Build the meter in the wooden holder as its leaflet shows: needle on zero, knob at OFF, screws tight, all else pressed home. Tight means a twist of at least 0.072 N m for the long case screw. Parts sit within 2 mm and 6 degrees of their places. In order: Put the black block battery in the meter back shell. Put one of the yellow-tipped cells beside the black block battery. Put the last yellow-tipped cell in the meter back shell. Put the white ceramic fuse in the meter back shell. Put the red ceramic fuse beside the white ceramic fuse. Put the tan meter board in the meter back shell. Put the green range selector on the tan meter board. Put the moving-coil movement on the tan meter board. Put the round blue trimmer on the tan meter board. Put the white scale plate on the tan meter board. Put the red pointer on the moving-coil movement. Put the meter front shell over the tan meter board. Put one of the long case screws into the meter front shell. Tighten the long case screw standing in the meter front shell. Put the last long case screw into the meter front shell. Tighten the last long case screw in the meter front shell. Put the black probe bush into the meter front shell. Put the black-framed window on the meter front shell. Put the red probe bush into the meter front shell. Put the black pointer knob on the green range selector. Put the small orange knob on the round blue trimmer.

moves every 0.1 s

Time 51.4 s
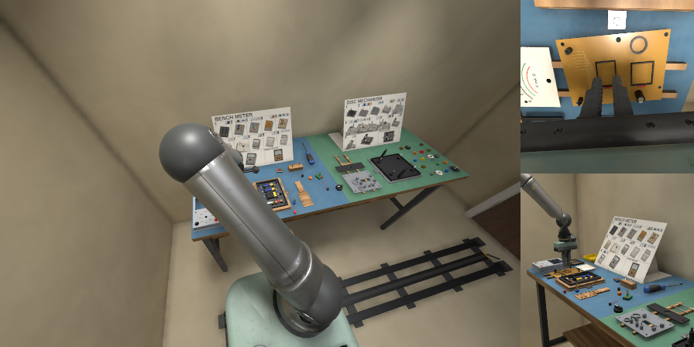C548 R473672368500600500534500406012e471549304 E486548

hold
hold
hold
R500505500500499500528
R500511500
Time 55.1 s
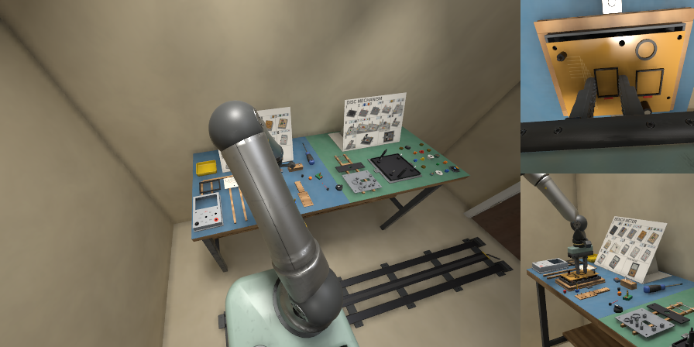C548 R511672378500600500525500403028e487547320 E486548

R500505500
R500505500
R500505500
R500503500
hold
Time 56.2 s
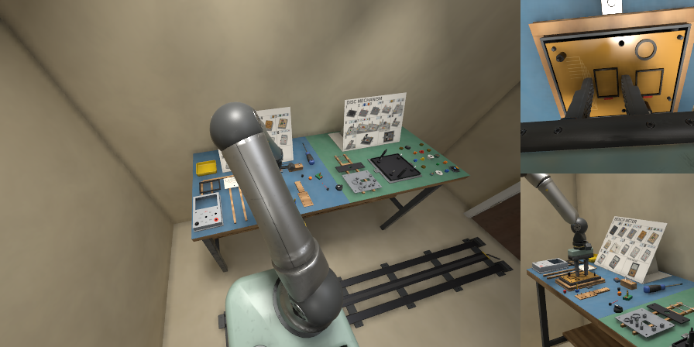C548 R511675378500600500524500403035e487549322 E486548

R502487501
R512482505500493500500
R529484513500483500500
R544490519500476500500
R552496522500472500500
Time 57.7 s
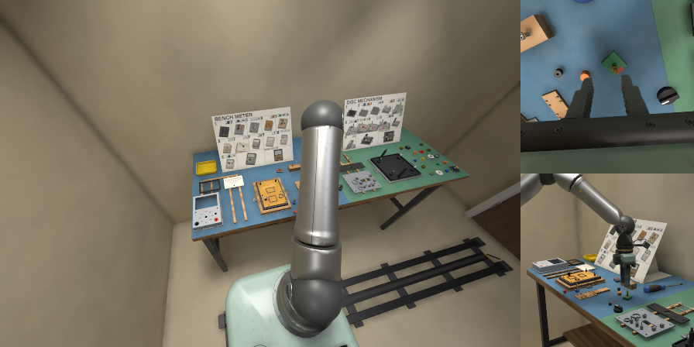C548 R577668405499600499600501495035e536559343 E486548

R507509503501496499500
hold
R499501500500500500500
hold
R500500500
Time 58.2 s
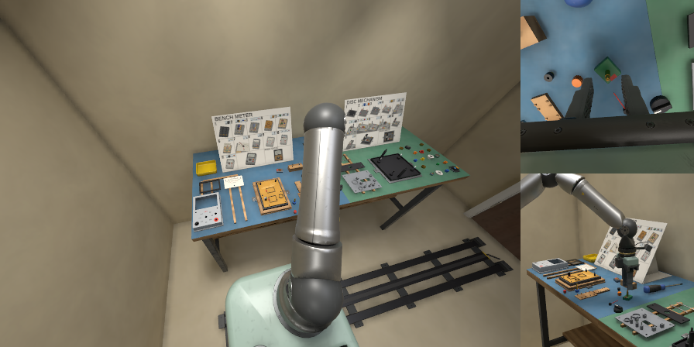C548 R578670406500600500600500499035e537560344 E486548

R500501500500500500484
R500502500
R500503500
R500504500
R500505500
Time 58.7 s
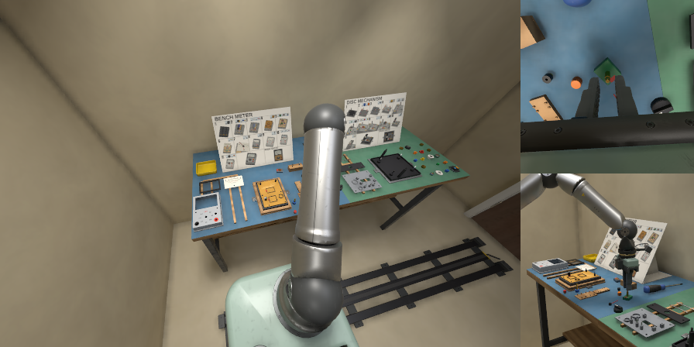C548 R578672406500600500600500499019e537561345 E486548

R500507500
R500509500
R500510500e498506504
R500509500
R499508500
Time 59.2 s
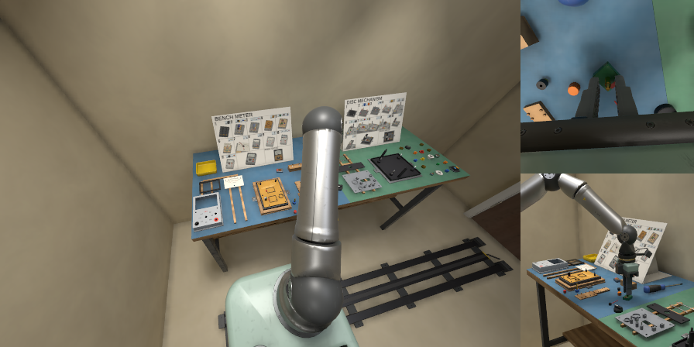C548 R578676406500600500600500499019e537564346 E486548

R500505500
hold
hold
hold
R500500500500500500481
hold
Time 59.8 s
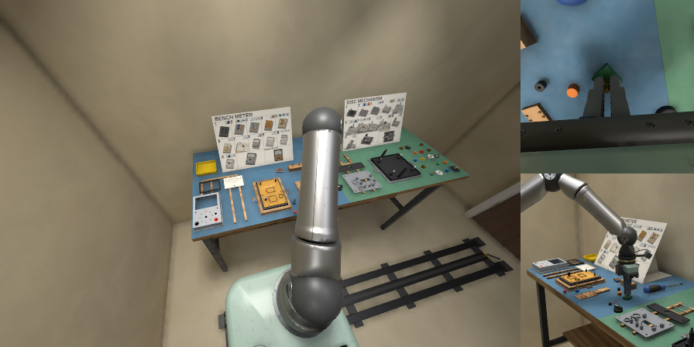C548 R578678406500600500600500499007e537564347 E486548

hold
hold
R500494500
R500485500
R496474497500504500500
R489465493500510500500
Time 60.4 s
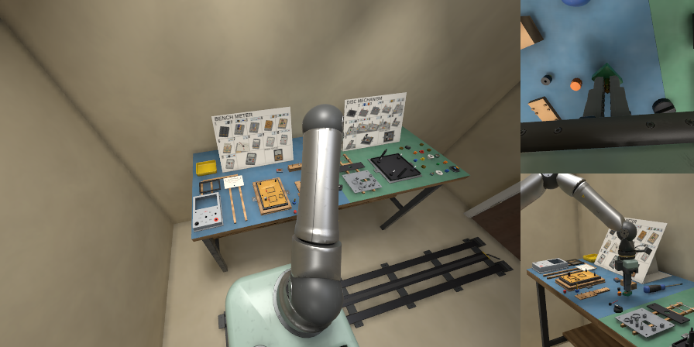C548 R578671405500600500600500496007e536560344 E486548

R476468485500520500500
R461482475499533500500
R452493470499541500500
R449497468500543500500e456482478
R449498468500543500500e456485477
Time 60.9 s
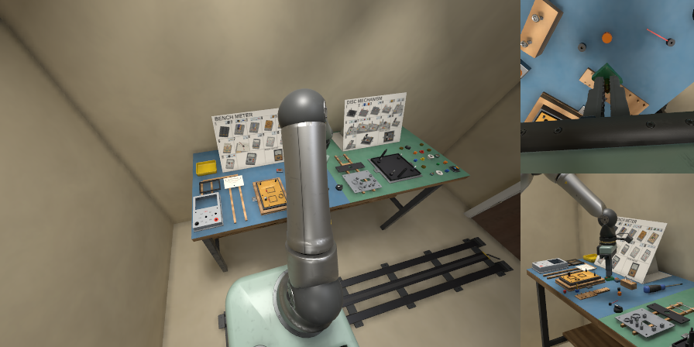C548 R557662392500600501579500438007e517547333 E486548

R448499468499544501500e458487475
R449499468499544501500
R449499468499543500500
R450499469500543500500
R451499470500542500500
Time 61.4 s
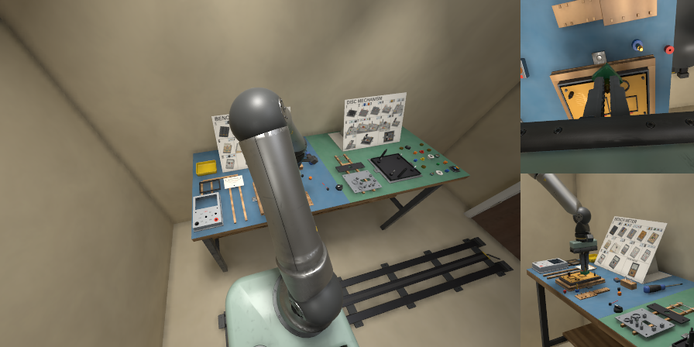C548 R528661374500600501507501400007e496541316 E486548

R458502473499537500500
R467509479499529500500
R480514487500518500500
R492516495500507500500
R498512499
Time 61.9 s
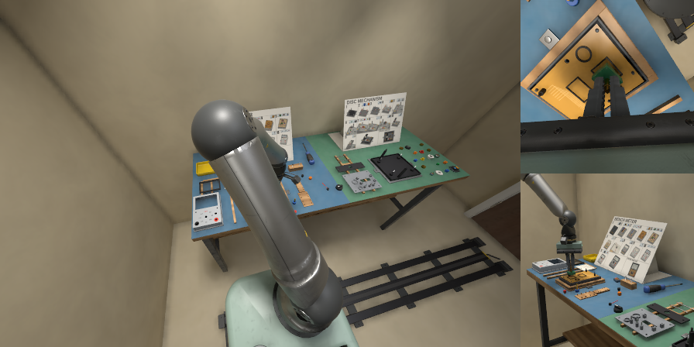C548 R513666365500600500462500407007e484542309 E486548

R500505500
R500501500
hold
hold
R500501500500501500500
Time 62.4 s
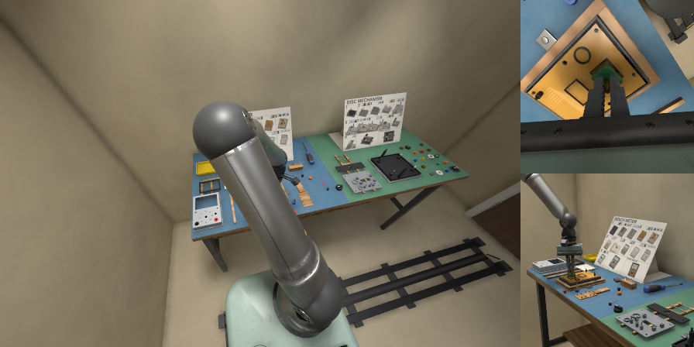C548 R513668365500600500462500407007e484543310 E486548

R500503501
R500505501
R501506500
hold
R500503500500500500500
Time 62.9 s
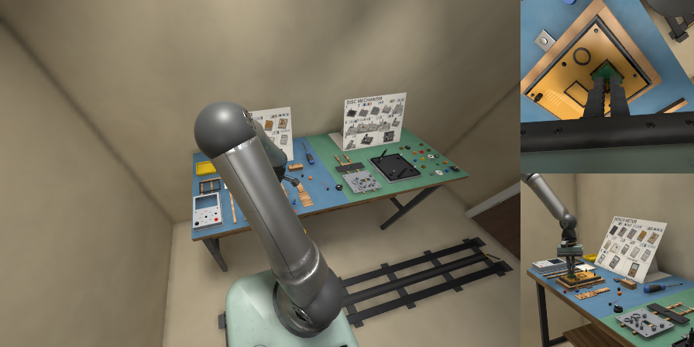C548 R513669365500600500461500408007e484543312 E486548

hold
hold
R501501500e495503500
R501498499499500499500e494502498
hold
hold
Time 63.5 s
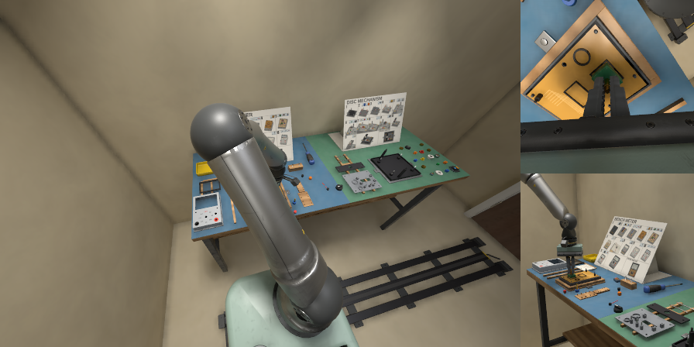C548 R513669365501600499461500408007e482544311 E486548

R500502501
R500503500
R500503500
R500502500
hold
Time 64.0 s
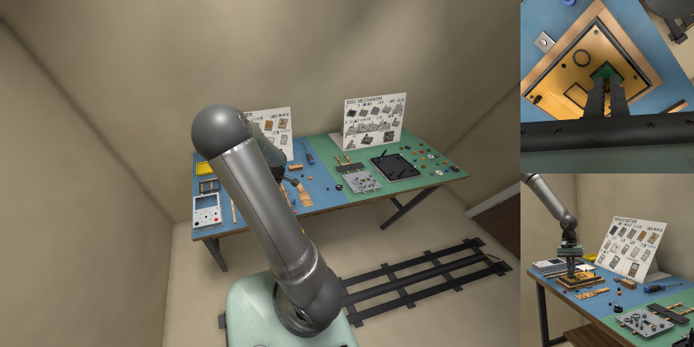C548 R513670365501600499461500408007e482545312 E486548

hold
R500501500500500500510
R500501500500500500509
hold
hold
R500498500
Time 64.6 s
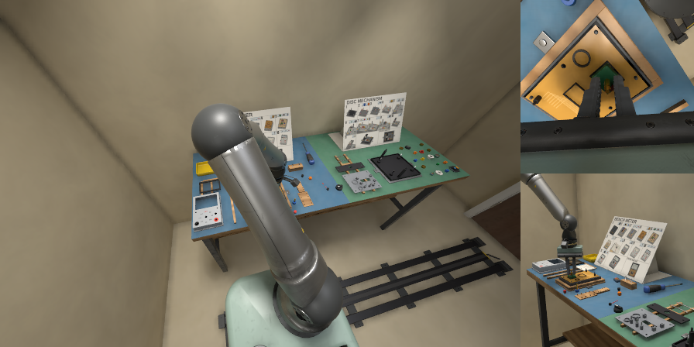C548 R513670365501600499461500408016e482545312 E486548

R500490500
R500482502
R503477514500497500500
R507477529500493500500
R511487544500490500500
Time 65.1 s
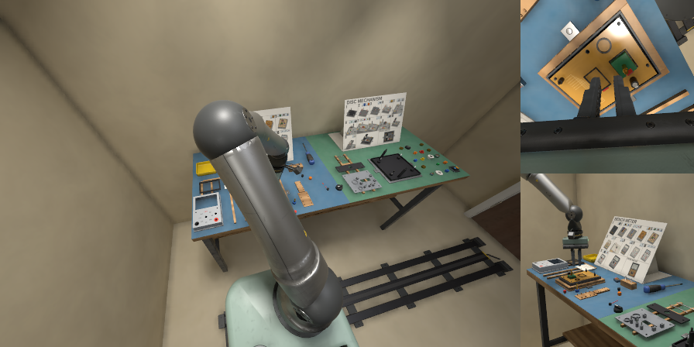C548 R515660374500600500468500405016e484542310 E486548

R514498554500488500500
R514503559500487500500
R514504558501487501500
R514507556501487501500
R513511552501488500500e513533537
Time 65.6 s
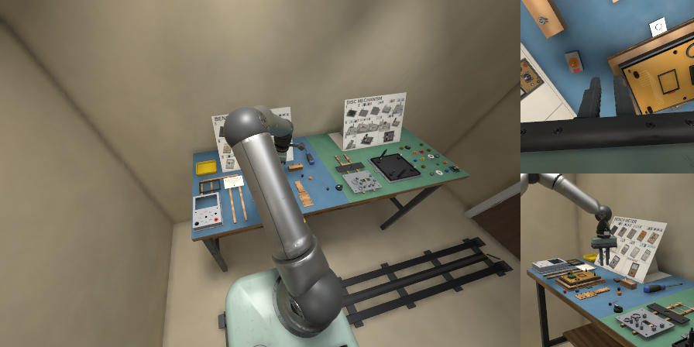C548 R523662405500600499492499400016e491556332 E486548

R509517541501490500500
R506522529501493501500
R504520516
R501516507501499500500
R499508502
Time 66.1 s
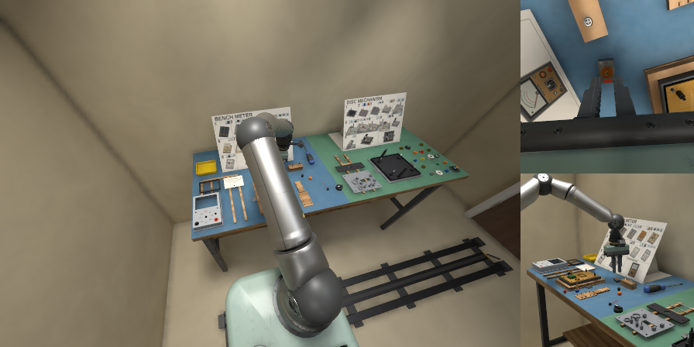C548 R525671416500600500501500400016e495569343 E486548

R500503500
R501500499500500500500
hold
R500501500500500500519
R500504500
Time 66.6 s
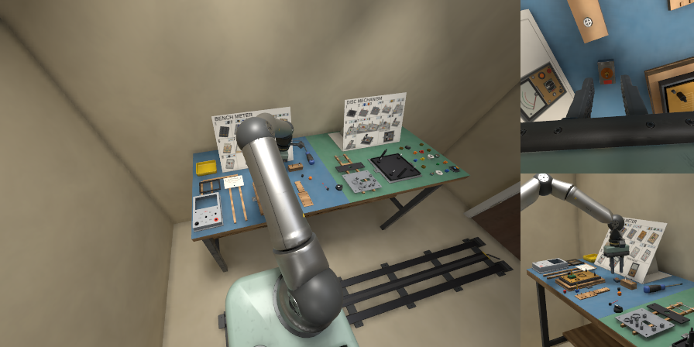C548 R525672416500600500501500400035e495569343 E486548

R500508500
R500509500
R500510500
R500513500
R500516500
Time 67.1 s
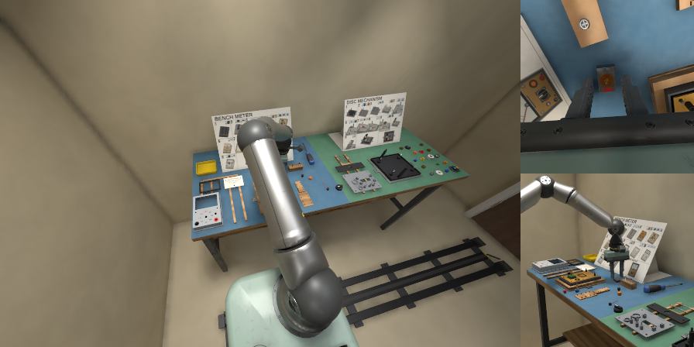C548 R525677416500600500501500400035e495572345 E486548

R500513500
R500507500
R499503500
hold
hold
hold
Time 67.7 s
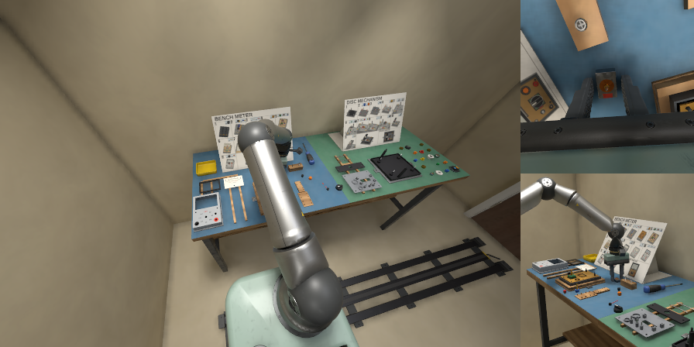C548 R525681416500600500501500400035e495574346 E486548

R500500500500500500465
hold
hold
hold
R500494500
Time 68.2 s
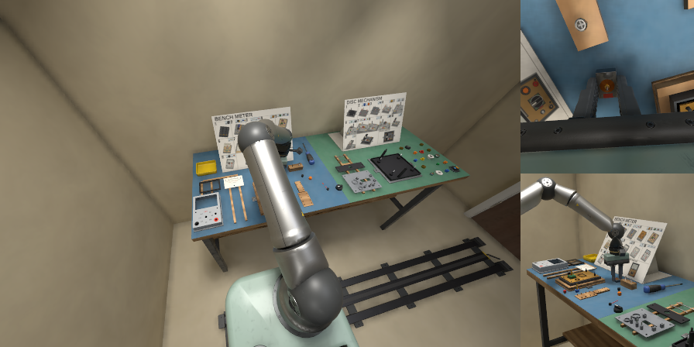C548 R525681416500600500501500400023e495574346 E486548

R500485500
R498473495500499500500
R495464485500498500500
R490468470500495500500e489467472
R482483455500492500500
